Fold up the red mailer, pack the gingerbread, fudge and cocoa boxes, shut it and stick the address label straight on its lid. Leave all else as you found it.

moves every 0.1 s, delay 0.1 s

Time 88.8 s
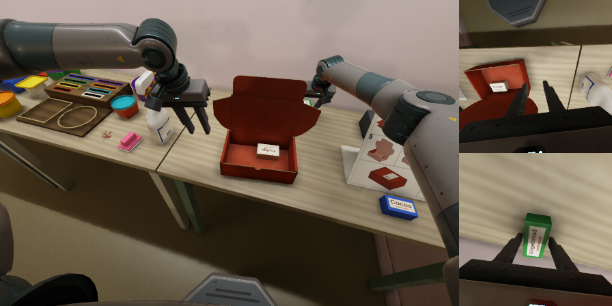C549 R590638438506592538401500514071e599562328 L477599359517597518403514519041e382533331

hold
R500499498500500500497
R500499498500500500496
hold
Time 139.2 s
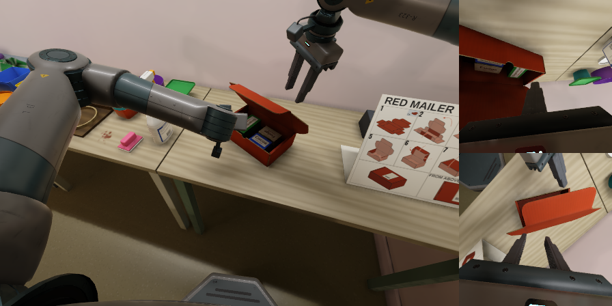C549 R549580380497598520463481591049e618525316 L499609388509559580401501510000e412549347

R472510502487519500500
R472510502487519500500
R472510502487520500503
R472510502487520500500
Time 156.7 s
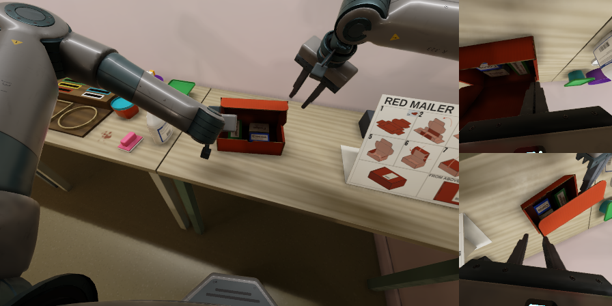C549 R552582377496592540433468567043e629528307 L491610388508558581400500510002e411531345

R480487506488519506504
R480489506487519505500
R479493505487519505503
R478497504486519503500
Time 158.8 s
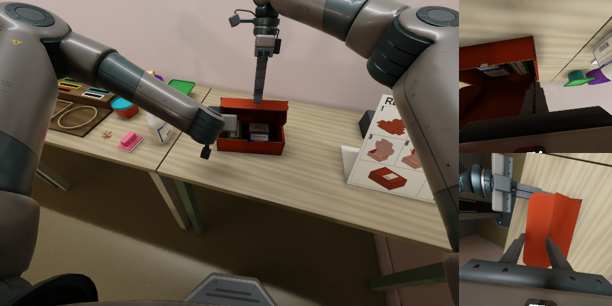C549 R521586382497596472511529595056e575530334 L491610388508558581400500510002e412531344

hold
hold
R501509503501499500500
R502518506502499500500
R502520506
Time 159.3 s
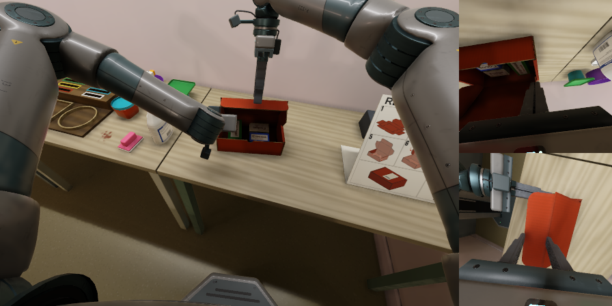C549 R522586383497596472511528595056e575530334 L491610388508558581400500510002e412531344

R501513504 L501498499501500499517
R501508502
hold
hold
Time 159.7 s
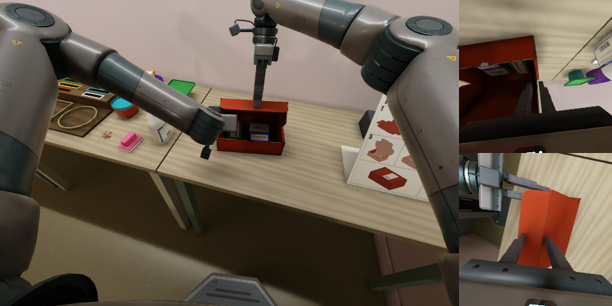C549 R522592385497596473510527596056e575533334 L491610388509558581400501510019e411531344

L500498496
R500500497501500500500 L498490482
R500501496 L496482468e501487497
Re499497500 L489480465
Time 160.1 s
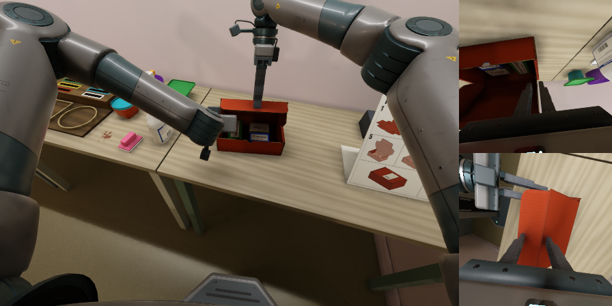C549 R522592385497596473510527596056e575533334 L491609387509558581400501510019e411531344

L481483474
L466492495497501499500
L456500516494502498500
R500499499 L467505532488504496500
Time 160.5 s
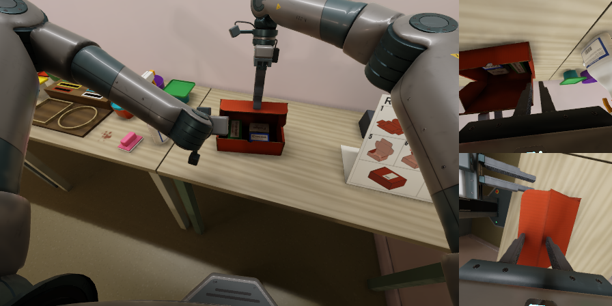C549 R522592384497596474510526596056e575532334 L484604379510559580401502510019e406526342

L487506540482506494504
L503504544479507493500e481484486
L510503546477508492500
L509501547477508492500e503489498
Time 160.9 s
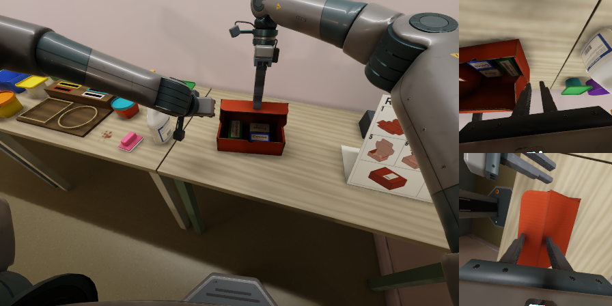C549 R522593385497596474510526596056e576532334 L479607392518573566402510515023e391524334

L508500549477508491504e506507505
L507501549478507490500e509527512
L508503548478507490504e517539519
L512506544478507491500
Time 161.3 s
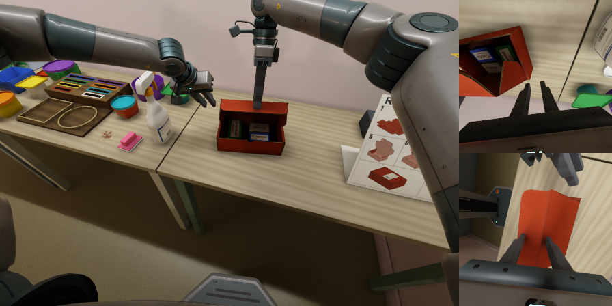C549 R522592385497596474510526596056e576532334 L480608409529585543405523519031e392523335

L519509539478507492510
L533516530480506493500
L548523520481504495514
L559529509484502497500
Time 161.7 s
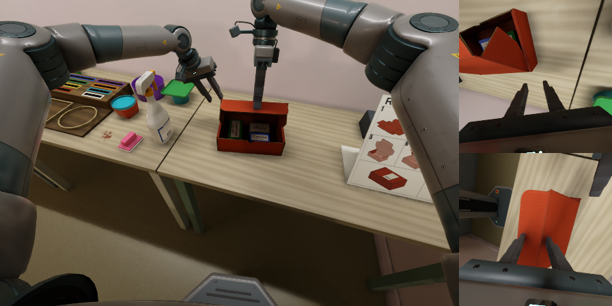C549 R522593384497596474510526596056e576532334 L487612422539590518408536518054e404537343

L565531500486500499514
L562531496489500500500
L557528496490500501500
L549526493491500501511
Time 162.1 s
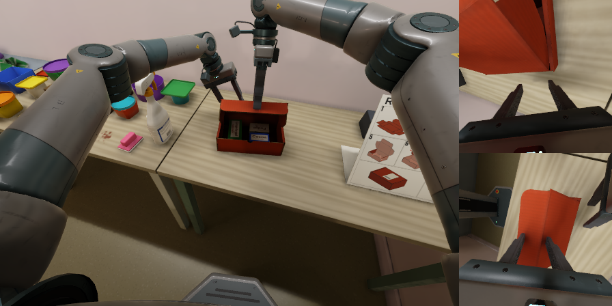C549 R522593384497596474510527596056e576532334 L507622423541591503409540513069e430548349

L540525487492500500500
L526520482495499500500
L507512481499499500500
L494503483
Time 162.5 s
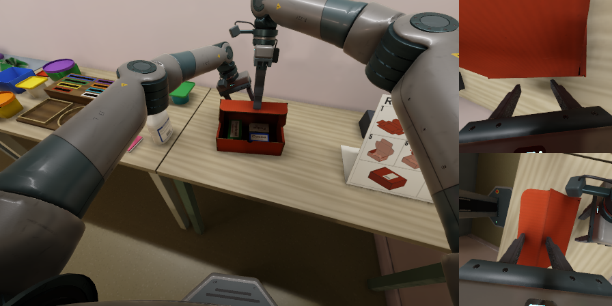C549 R522593384497596474510527596056e575532334 L519630419540591494409541509080e450556349

L491499488
hold
hold
R501499499
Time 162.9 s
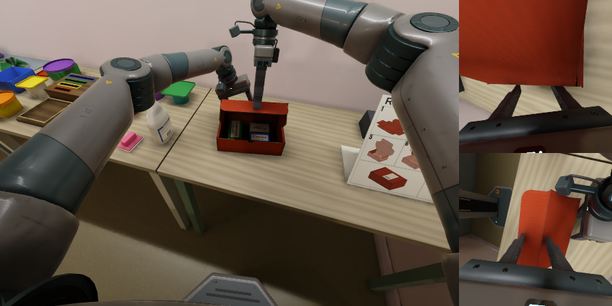C549 R522592384497596474510526596056e576532334 L518631416540591496409541509080e442555350

L500499498
R500499498501500500500
R499504494507500499500 L500499498501501500500
R500511489514500498500 L501499497
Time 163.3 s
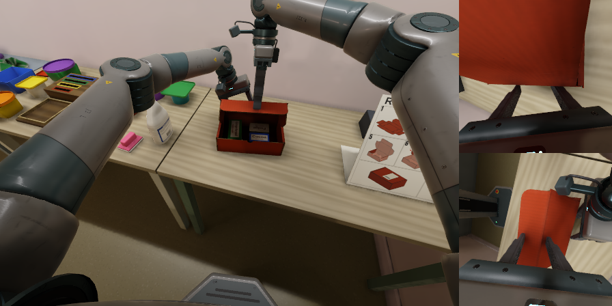C549 R522593384497597474510526596056e576532334 L518631416540591496409541509080e442555350

R499517485520500498500 L501499497500501500500
R499519483522501498500
R499520483521501498500
R499519486519500498500 L500499499
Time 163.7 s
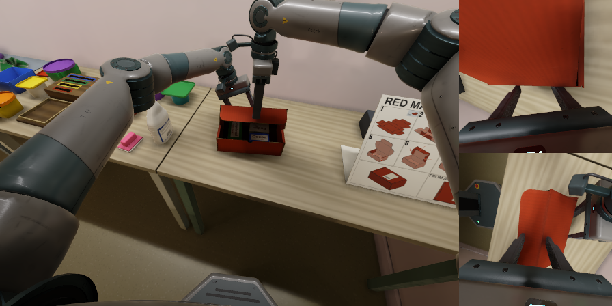C549 R521598380500600496511504599056e587530331 L518631416540591495409541510080e442555350

R499517489519500498500
R499516492520500498500
R500515497521500498500
R500514501522499498500
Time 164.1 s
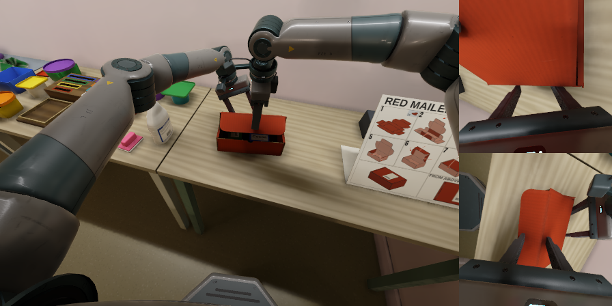C549 R521604377503598519511481597056e595528328 L518631416540591495409541510080e442555350

R500513507519499498500
R501513511514499499500
R501512513507500500500
R501513514500500500500
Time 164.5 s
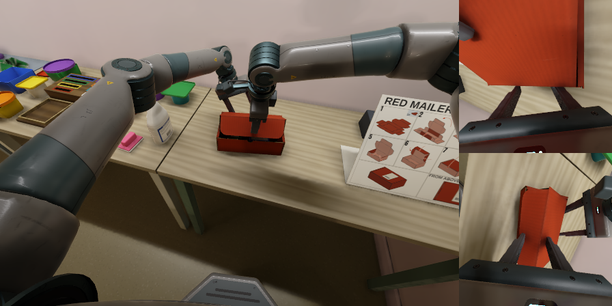C549 R521608380504592539510461592056e597529328 L518631416540591495409541510080e442555350

R501514510
R500516505500500500500
R500517498502500500500
R500519494502500500505
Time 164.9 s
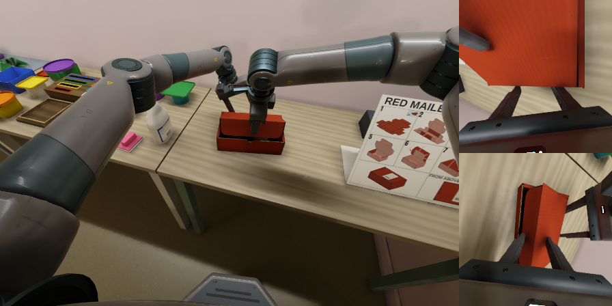C549 R522612383504593538510462592057e597532328 L518631417540591495409541510080e442555350

R500519492496500500500
R500516492489500501510
R499509491482500502500
R499504490477500503507
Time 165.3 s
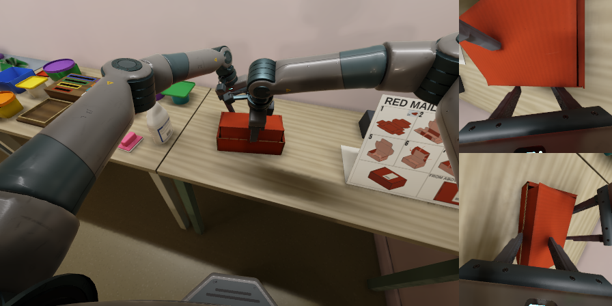C549 R522618381504594533510466594069e597536329 L518631416540591495409541510080e442555350

R498504489475500503500
R498505488475500503500
R498510489479500502500
R498513492485500502500
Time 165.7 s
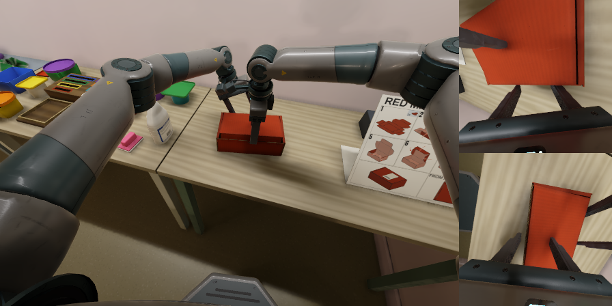C549 R521620378501599510511489599076e594539330 L518631416540591495409541510080e442555350

R499512495491500501500
R499509496
hold
R499505498
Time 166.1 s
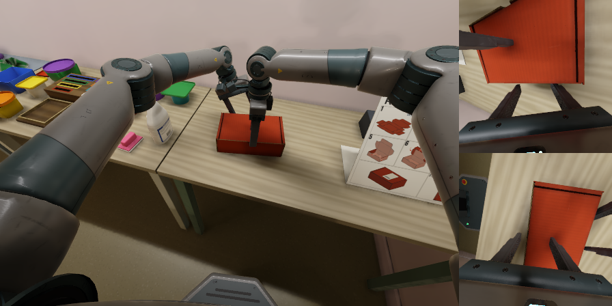C549 R521623377500600497511503599076e591542332 L518631416540591495409541510080e442555350

hold
hold
R503482490 L498476501501496500495e496484501
R508463479498500500493e505492499 L496452503500492500490e489469500
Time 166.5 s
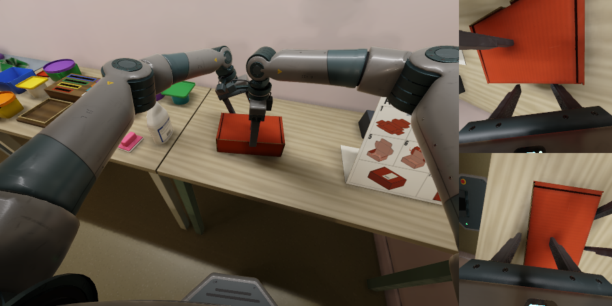C549 R521623377500600498511502599076e591543332 L518631416540591495409541510080e442555350

R516458462e530473486 L495436501498486499500e486460500
R523468445500500501491 L496437496494481499497
R529481435 L501455491489479498500
R530490432499500500492 L504474488486479498500
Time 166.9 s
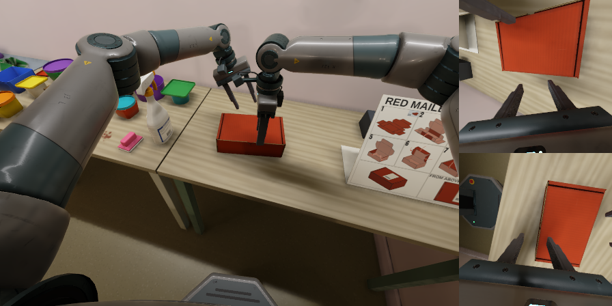C549 R526612364500600498511502599061e600536328 L517612417542591499409542493067e437543350

R530492433 L507490486485480497500
R529492435498500500492 L507495485484480497495
R527491436499500500500e538492474 L506496485484480497500
R526491437499500500492e534491474 L506495484484480498500
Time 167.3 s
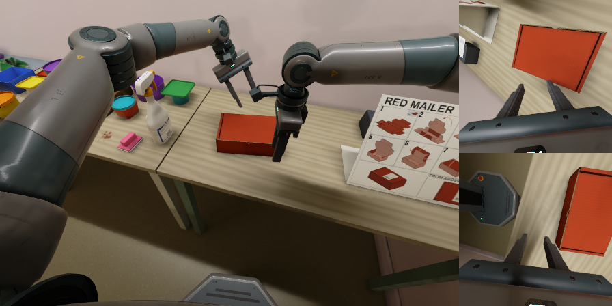C549 R536609343500600497511503599045e614532319 L519608413545589494415540465062e435540349

R526490438 L507495484484480498500
R526491440499500500491 L507495485485480498496
R524492446 L507495485485480497500
R519493455 L506495485485480497500
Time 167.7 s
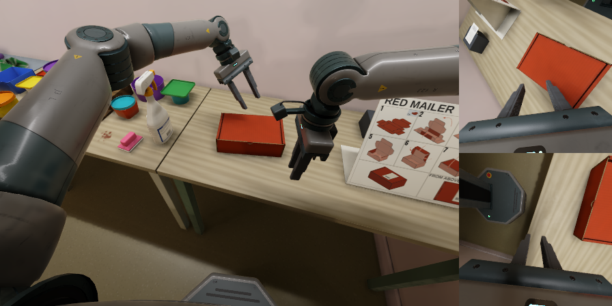C549 R544606324499600498511502599028e626529310 L521607408549586489427534440058e434540350

R509496476 L506495485484480497500
R500499495 L506495485484480497495e494499500
R497500505 L506495485484480497500
L505495486484480498500
